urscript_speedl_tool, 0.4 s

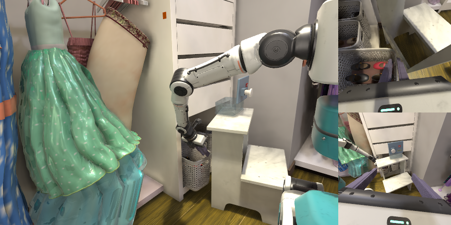R 731 112 681, -64 39 67, 77 22 60, 128. L 176 539 981, 48 80 36, 69 -9 -72, 18. Camera 844, -2 28 96, 100 5 0

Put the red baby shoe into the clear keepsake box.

speedl(in_tool([0.000, 0.000, 0.000, 0.00, 0.00, 0.00]), a=5) # right
rq_move(0) # right
speedl(in_tool([0.014, -0.044, -0.003, 0.18, 0.01, -0.69]), a=5) # left
rq_move(219) # left
